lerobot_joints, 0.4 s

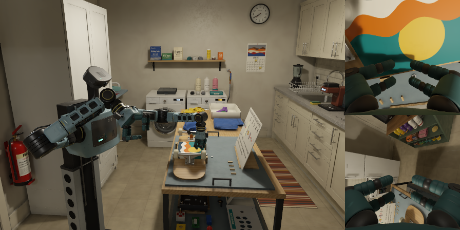R joints 111 59 -74 115 -109 87 33, 542 -226 392, 79 0 -61, -57 -37 -74, 30, tips 19 -23 109, 19 23 109, -19 23 109, -19 -23 109. L joints 60 60 -50 77 73 -100 -72, 518 438 74, 0 0 -100, -13 99 0, 24, tips 19 20 109, 19 -20 109, -19 -20 109, -19 20 109. Torso joints 689. Base. Camera 1088 -1018 738, -45 85 -26, 88 47 -1
{"right_j1.pos": 111.4, "right_j2.pos": 59.2, "right_j3.pos": -73.6, "right_j4.pos": 114.8, "right_j5.pos": -108.5, "right_j6.pos": 86.8, "right_j7.pos": 32.5, "right_grip.pos": 27, "right_thumb_x.pos": 18.6, "right_thumb_y.pos": -22.9, "right_thumb_z.pos": 108.8, "right_index_x.pos": 18.6, "right_index_y.pos": 23.3, "right_index_z.pos": 109.1, "right_middle_x.pos": -18.6, "right_middle_y.pos": 23.2, "right_middle_z.pos": 109.2, "right_ring_x.pos": -18.6, "right_ring_y.pos": -23.0, "right_ring_z.pos": 108.9, "left_j1.pos": 60.0, "left_j2.pos": 60.3, "left_j3.pos": -49.9, "left_j4.pos": 77.0, "left_j5.pos": 72.9, "left_j6.pos": -99.5, "left_j7.pos": -72.1, "left_grip.pos": 22, "left_thumb_x.pos": 18.5, "left_thumb_y.pos": 20.1, "left_thumb_z.pos": 108.9, "left_index_x.pos": 18.6, "left_index_y.pos": -20.4, "left_index_z.pos": 109.2, "left_middle_x.pos": -18.6, "left_middle_y.pos": -20.0, "left_middle_z.pos": 108.8, "left_ring_x.pos": -18.6, "left_ring_y.pos": 19.6, "left_ring_z.pos": 109.3, "t1.pos": 688.9, "forward.pos": 0.0, "left.pos": 0.0, "turn_left.pos": 0.0}

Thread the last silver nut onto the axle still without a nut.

{"right_j1.pos": 111.5, "right_j2.pos": 59.7, "right_j3.pos": -73.3, "right_j4.pos": 115.4, "right_j5.pos": -108.3, "right_j6.pos": 86.9, "right_j7.pos": 32.6, "right_grip.pos": 27, "right_thumb_x.pos": 18.6, "right_thumb_y.pos": -22.8, "right_thumb_z.pos": 108.4, "right_index_x.pos": 18.6, "right_index_y.pos": 23.2, "right_index_z.pos": 109.2, "right_middle_x.pos": -18.6, "right_middle_y.pos": 23.5, "right_middle_z.pos": 109.8, "right_ring_x.pos": -18.6, "right_ring_y.pos": -23.3, "right_ring_z.pos": 109.0, "left_j1.pos": 59.8, "left_j2.pos": 60.8, "left_j3.pos": -49.7, "left_j4.pos": 78.0, "left_j5.pos": 73.1, "left_j6.pos": -99.6, "left_j7.pos": -71.7, "left_grip.pos": 22, "left_thumb_x.pos": 18.6, "left_thumb_y.pos": 20.1, "left_thumb_z.pos": 108.9, "left_index_x.pos": 18.6, "left_index_y.pos": -20.4, "left_index_z.pos": 109.3, "left_middle_x.pos": -18.6, "left_middle_y.pos": -19.6, "left_middle_z.pos": 108.0, "left_ring_x.pos": -18.6, "left_ring_y.pos": 19.6, "left_ring_z.pos": 109.4, "t1.pos": 688.9, "forward.pos": 69.3, "left.pos": 43.9, "turn_left.pos": 0.0}
